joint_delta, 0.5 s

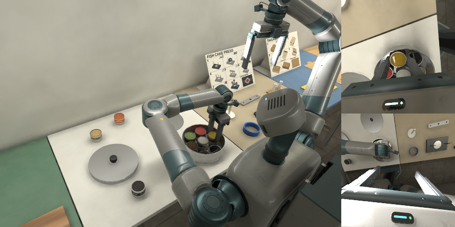R joints 163 45 -108 101 147 -115 81, 337 -278 474, 0 0 -100, -34 -94 0, 128. L joints 95 -10 -87 97 95 -92 3, 423 -199 49, 0 0 -100, -97 23 0, 56. Torso joints 604. Camera -117 567 882, 60 -51 -61, -62 -78 5

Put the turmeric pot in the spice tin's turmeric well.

L497499498497499501498515
